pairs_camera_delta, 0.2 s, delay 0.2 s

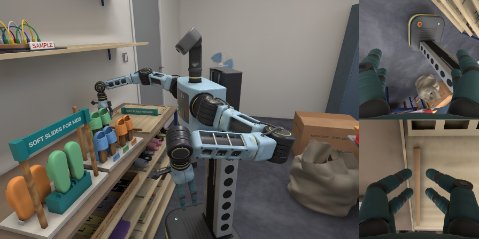R -498 -6 1446, 7 93 35, 21 -36 91, 21, tips 19 -19 131, 19 18 131, -19 19 131, -19 -18 131. L 8 217 693, 4 71 70, -32 -65 69, 112, tips 19 66 131, 19 -66 131, -19 -66 131, -19 66 131. Base. Camera 594, -2 -93 -37

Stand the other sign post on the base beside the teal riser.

R: position x=-3 y=+13 z=+8 rotation rx=+0.3 ry=+0.0 rz=+0.3 grip=+1 index index_x=+0 index_y=+0 index_z=+0 middle middle_x=+0 middle_y=+0 middle_z=+0 ring ring_x=+0 ring_y=+0 ring_z=+0 | L: position x=+1 y=+0 z=+0 rotation rx=+0.0 ry=+0.0 rz=+0.0 | base forward=+0 left=+0 turn_left=+0.0
